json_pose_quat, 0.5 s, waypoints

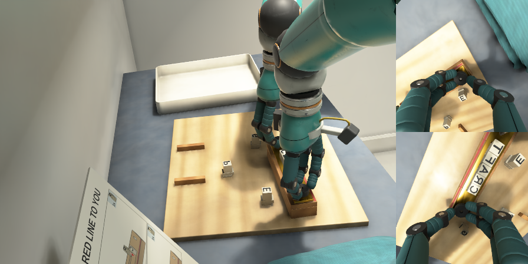R 453 -75 68, 3 2 -100, 77 64 4, 17, tips 0 -21 145, 12 14 146, -12 14 146. L 426 80 69, -1 -3 -100, 47 88 -3, 17, tips 0 17 146, 12 -17 147, -12 -17 146. Base. Camera 485 659 526, 15 -85 -51, -99 -10 -11
{"right": {"position": [0.453, -0.075, 0.068], "rotation": [0.009, 0.424, 0.906, 0.017], "gripper": 0.017, "thumb": [0.000, -0.021, 0.145], "index": [0.012, 0.014, 0.146], "middle": [-0.012, 0.014, 0.146]}, "left": {"position": [0.426, 0.080, 0.069], "rotation": [0.001, -0.241, -0.970, 0.014], "gripper": 0.017, "thumb": [0.000, 0.017, 0.146], "index": [0.012, -0.017, 0.147], "middle": [-0.012, -0.017, 0.146]}, "base": [0.000, 0.000, 0.000]}

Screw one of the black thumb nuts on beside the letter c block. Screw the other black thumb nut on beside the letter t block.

{"right": {"position": [0.453, -0.077, 0.067], "rotation": [0.014, 0.857, 0.514, 0.009], "gripper": 0.003, "thumb": [0.000, -0.016, 0.144], "index": [0.012, 0.011, 0.145], "middle": [-0.012, 0.009, 0.145]}, "left": {"position": [0.427, 0.078, 0.068], "rotation": [0.008, -0.744, -0.669, 0.009], "gripper": 0.002, "thumb": [0.000, 0.011, 0.144], "index": [0.012, -0.013, 0.145], "middle": [-0.012, -0.012, 0.145]}}
